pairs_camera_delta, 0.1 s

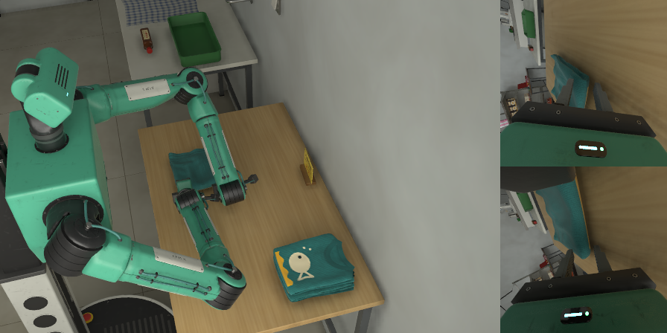R -230 85 1946, -20 -13 97, 16 97 16, 40. L -100 56 1971, -20 -13 97, 17 97 17, 40. Base. Camera 1438, -3 -72 -69

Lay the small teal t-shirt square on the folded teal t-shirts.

R: position x=-2 y=-6 z=+6 rotation rx=+0.1 ry=+0.0 rz=+0.0 grip=+1 | L: position x=-2 y=-6 z=+6 rotation rx=+0.1 ry=+0.0 rz=+0.0 | base forward=+0 left=+0 turn_left=+0.0
